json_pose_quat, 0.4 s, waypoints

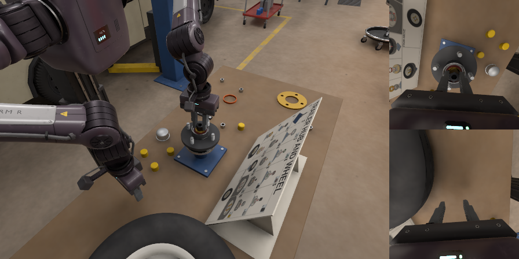R 343 -345 97, 0 1 -100, -91 41 0, 44. L 466 -90 164, 0 0 -100, -100 7 0, 23. Base. Camera 634 -582 664, -25 66 -71, 95 32 -4
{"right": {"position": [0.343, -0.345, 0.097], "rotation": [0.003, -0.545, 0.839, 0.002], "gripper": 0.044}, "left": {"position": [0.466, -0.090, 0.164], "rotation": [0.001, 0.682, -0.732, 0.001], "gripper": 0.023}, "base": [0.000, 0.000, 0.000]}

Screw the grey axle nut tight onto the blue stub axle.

{"left": {"position": [0.465, -0.089, 0.164], "rotation": [0.002, 0.276, -0.961, 0.000], "gripper": 0.012}}
